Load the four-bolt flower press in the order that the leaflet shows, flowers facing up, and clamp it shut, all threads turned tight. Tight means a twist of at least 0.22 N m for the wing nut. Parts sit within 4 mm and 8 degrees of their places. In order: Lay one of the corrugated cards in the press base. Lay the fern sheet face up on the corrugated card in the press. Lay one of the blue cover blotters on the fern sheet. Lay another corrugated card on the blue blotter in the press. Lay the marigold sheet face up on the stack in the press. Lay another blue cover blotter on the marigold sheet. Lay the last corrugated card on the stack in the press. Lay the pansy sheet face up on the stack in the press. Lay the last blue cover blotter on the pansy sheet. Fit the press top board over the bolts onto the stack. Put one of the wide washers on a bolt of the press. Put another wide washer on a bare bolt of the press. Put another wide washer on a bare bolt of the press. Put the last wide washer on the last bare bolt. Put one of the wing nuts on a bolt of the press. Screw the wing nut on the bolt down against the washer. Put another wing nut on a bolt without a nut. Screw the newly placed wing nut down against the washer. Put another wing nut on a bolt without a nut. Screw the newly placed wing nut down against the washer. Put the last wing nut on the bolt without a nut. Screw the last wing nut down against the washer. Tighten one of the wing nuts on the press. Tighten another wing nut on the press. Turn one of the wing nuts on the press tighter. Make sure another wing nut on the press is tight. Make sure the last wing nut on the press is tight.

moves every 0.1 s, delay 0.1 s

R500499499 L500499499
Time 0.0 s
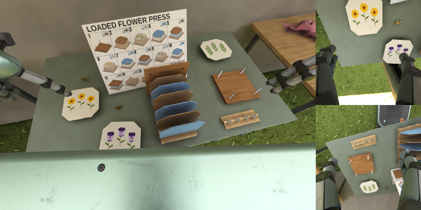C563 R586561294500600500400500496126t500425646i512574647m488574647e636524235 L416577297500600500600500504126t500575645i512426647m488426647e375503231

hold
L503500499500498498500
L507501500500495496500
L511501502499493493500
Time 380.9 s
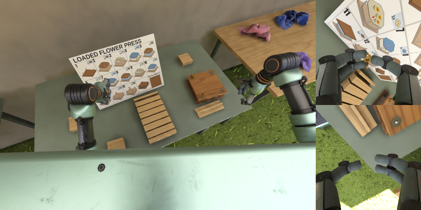C563 R607643332500600500521500598024t500478629i512519630m488520631e616600257 L437638337498582557522445580005t500513629i512490630m488491630e436630232

B506438423
B506437423
B506440427
B506443430
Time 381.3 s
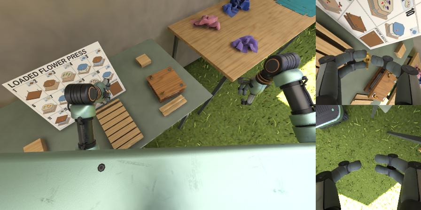C563 R607644332500600500521500598024t500478629i512519630m488520631e615600257 L436638337497582557522445581005t500513629i512490630m488491630e435630232

B506447435
B505452441
B505460450
B504470462
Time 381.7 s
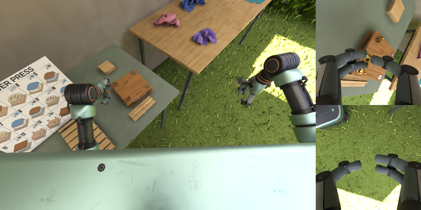C563 R607643332499600500521500598024t500478629i512519630m488520631e617600256 L436638337497582557522445581005t500513629i512490630m488491630e436630233

L496500499 B503478472
B502488485
hold
hold
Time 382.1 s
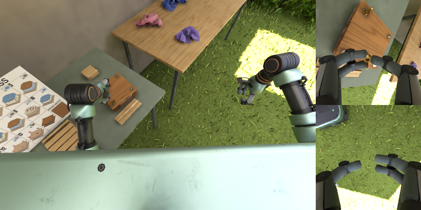C563 R606643332499600500521500598024t500478629i512519630m488520631e618600255 L435638337497582557522445580005t500513629i512490630m488491630e437630235

hold
hold
hold
hold
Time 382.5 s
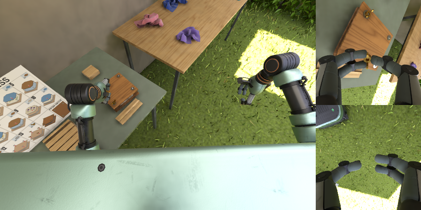C563 R607643333500600500521500598024t500478629i512519630m488520631e620600255 L437638338498582557522445580005t500513629i512490630m488491630e440630235

hold
hold
L502507519492500499500
L506514539483500499500
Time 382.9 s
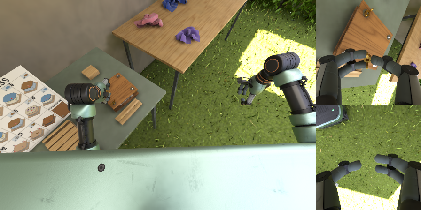C563 R607643333500600500521500598024t500478629i512519630m488520631e620600256 L436639338498583556522446581005t500513629i512490630m488491630e440630236

L509516549480500499500
L508516548480499499500
L507514542482499499500
L506512535484500499500
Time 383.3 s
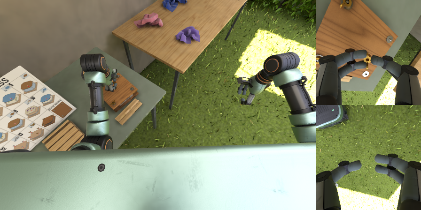C563 R607644332500600500521500598024t500478629i512519630m488520631e619600255 L440646358499596529520472594005t500513629i512490630m488491630e443624265

L505510531486500499500
L504509527489500500500
L504509524490500500500
L504509523490499499500
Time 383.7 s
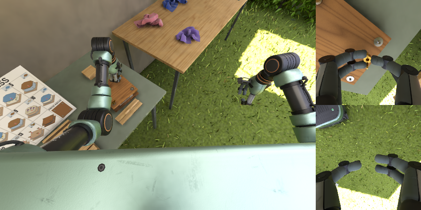C563 R607643332500600500521500598024t500478629i512519630m488520631e620600255 L442650370499599511520489597005t500513629i512490630m488491630e444612287

L502506518493499499500
L500502508497500500500
hold
L500499497500500500500
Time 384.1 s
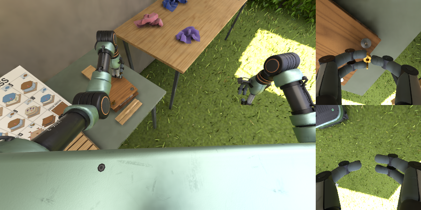C563 R607643332500600500521500598024t500478629i512519630m488520631e620600254 L444653378500600500519500598005t500513629i512490630m488491630e443601298

hold
L499500499
hold
L495500499
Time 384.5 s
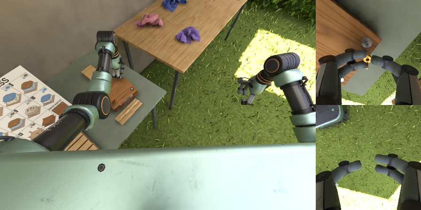C563 R607643332500600500521500598024t500478629i512519630m488520631e620600255 L444653378500600500520500598005t500513629i512490630m488491630e443601298

L487501499500499500500
L484503500500497500500
L486505500501495500500
L492506499501495500500
